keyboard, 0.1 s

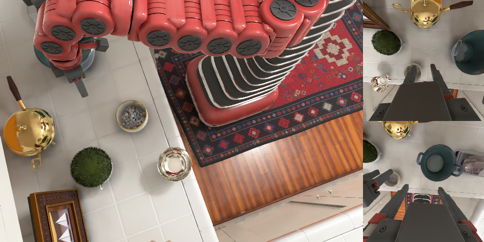R -295 649 416, 0 100 0, -34 0 94, 80. L -262 724 272, -10 99 -11, -46 5 89, 38. Camera 963, 1 97 24, 100 -1 0

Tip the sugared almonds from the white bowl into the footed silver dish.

R> d1 L> a3 w2 k1 e1 j1
